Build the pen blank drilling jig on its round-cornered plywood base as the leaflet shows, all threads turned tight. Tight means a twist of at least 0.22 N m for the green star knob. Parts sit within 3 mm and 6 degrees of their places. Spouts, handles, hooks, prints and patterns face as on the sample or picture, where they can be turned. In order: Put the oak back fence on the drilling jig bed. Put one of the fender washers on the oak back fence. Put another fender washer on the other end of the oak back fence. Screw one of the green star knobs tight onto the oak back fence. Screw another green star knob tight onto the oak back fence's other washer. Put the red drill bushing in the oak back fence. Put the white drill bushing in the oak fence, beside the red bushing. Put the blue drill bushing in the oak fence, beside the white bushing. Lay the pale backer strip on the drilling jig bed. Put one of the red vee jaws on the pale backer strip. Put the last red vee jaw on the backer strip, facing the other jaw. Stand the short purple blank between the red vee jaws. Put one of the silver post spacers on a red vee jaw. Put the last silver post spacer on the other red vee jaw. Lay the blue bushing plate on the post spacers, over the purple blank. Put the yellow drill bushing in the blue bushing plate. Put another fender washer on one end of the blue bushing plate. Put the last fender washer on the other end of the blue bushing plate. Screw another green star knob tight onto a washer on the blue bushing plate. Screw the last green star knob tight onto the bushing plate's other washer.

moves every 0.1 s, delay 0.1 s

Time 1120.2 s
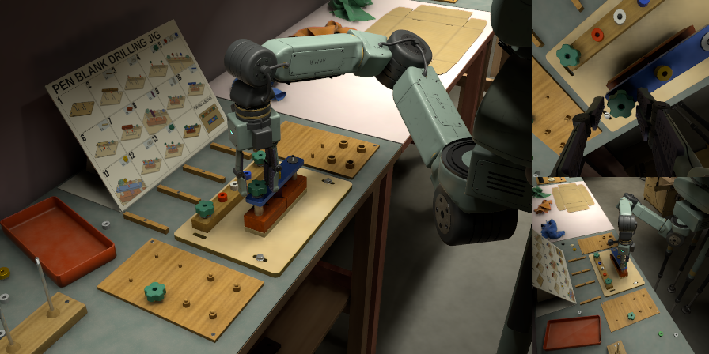C534 R493671503500600500586500551045e565633552

R500500499500445500500e501501501
R500500500500445500500e501499500
R500500500500443500500e500500500
R501500500500443500500e501499500
R501500500500444500500e499501500
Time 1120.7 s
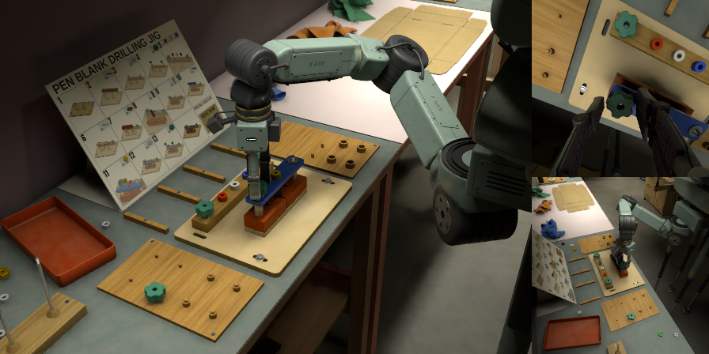C534 R493671503500600500499500600045e564634553

R500500500500445500500e501499500
R500500500500445500500e501499500
R500500501500444500500e500500500
R500500500500443500500e501499500
R500500500500444500500e500501500
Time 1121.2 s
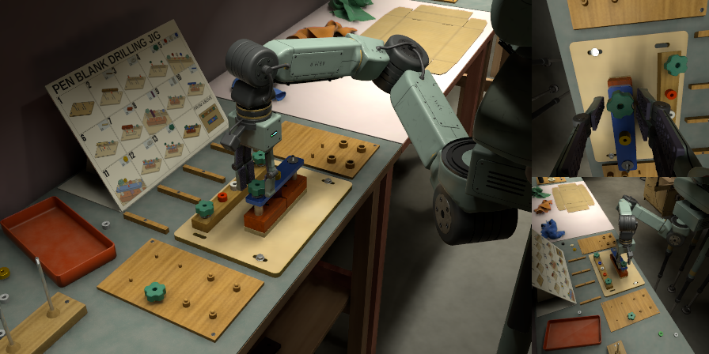C534 R493671503500600500413500549045e565634553

R500500500500445500500e501499500
R500500501500444500500e501499500
R500500501500443500500e499501500
R500500500500445500500e501499500
R499500500500444500500e499500500
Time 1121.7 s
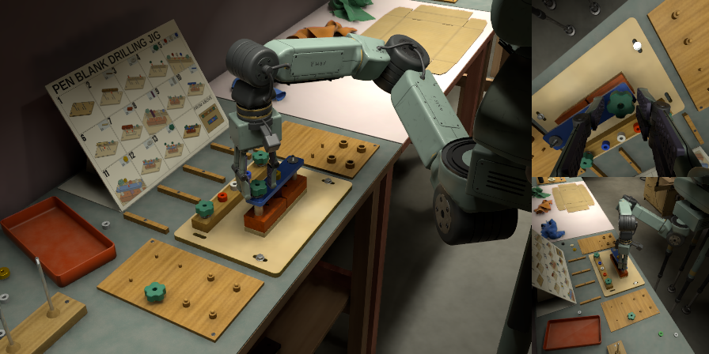C534 R493671504500600500414500449045e565635553

R500500500500443500500e499499499
R500500500500443500500e500499499
R500500500500443500500e500500500
R499500500500443500500
R499500500500456500500
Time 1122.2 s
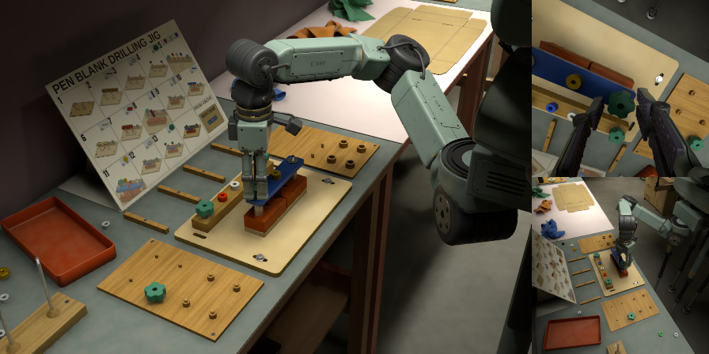C534 R493671504500600500501500400045e565634553

R500501500500478500500
hold
hold
hold
R500500500500501500460
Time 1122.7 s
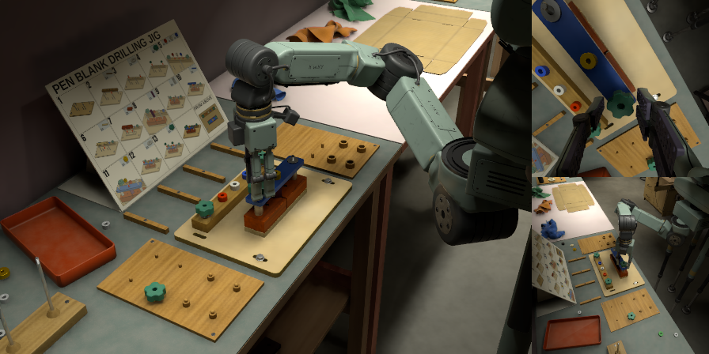C534 R493671504500600500540500409045e562639554

R500500500500500500460
R500500500500500500460
R500500500500500500462
hold
hold
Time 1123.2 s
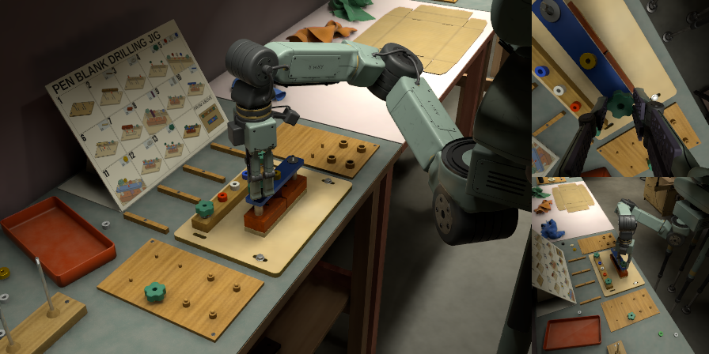C534 R493671504500600500540500408034e562639554

hold
hold
R500500500500513500500e504491498
R500500500500535500500
R500500500500551500500
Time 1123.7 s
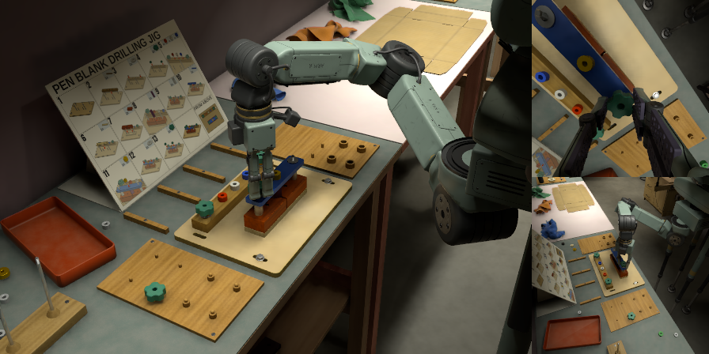C534 R493671504500600500526500403034e563638554

R500500500500554500500
R500500500500556500500e513472491
R500500500500555500500e508483494
R500500500500556500500e502496498
R500500500500556500500e500500500
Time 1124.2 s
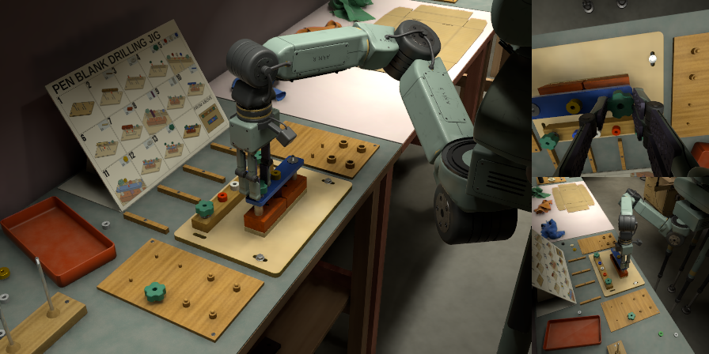C534 R493671504500600500431500428034e569626551

R500500500500556500500e499501501
R500500500500557500500e501497499
R500500500500557500500e500499499
R500500500500556500500e498504501
R500500500500555500500e499500500
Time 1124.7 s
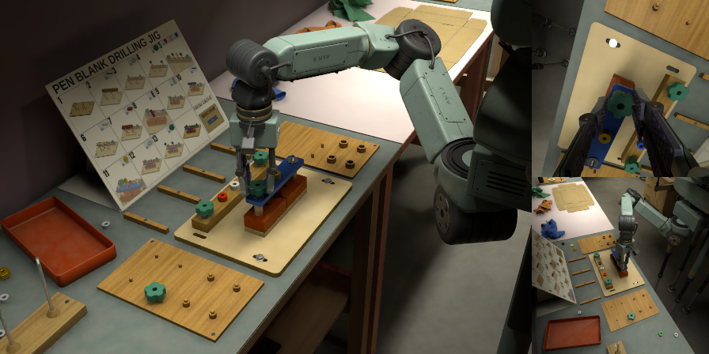C534 R493671503500600500403500524034e569626550

R499500500500555500500e499499500
R499500500500556500500e500498499
R499500500500557500500e500499499
R499500500500556500500e498503501
R499500500500557500500e499502501
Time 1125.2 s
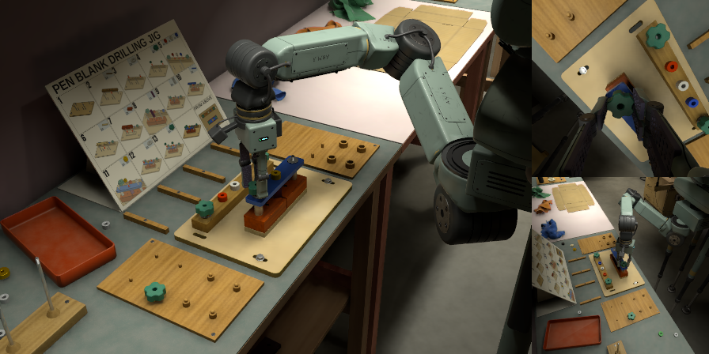C534 R493671503500600500472500596034e569625550

R499500500500556500500e501498499
R499500500500557500500e500500500
R499500500500556500500e499502501
R499500500500556500500e500500500
R499500500500557500500e499502501
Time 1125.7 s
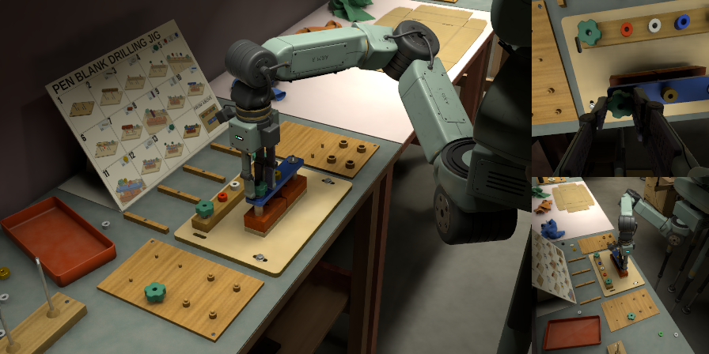C534 R493671503500600500568500573034e568626550

R499500501500557500500e501498499
R499500501500544500500e501498499
R499500500500522500500
hold
hold
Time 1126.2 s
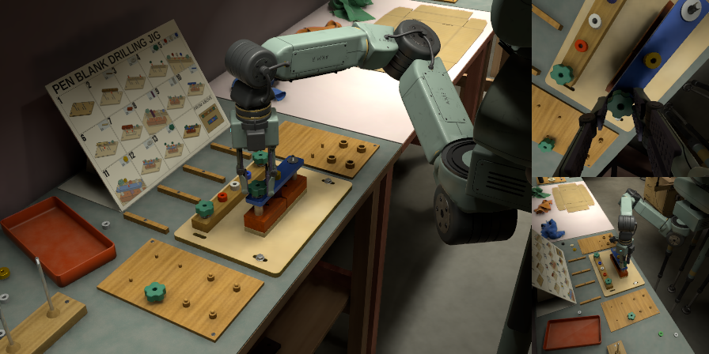C534 R493671503500600500600500510034e569626550

R499500500500500500510
hold
hold
hold
R501500500500496500500
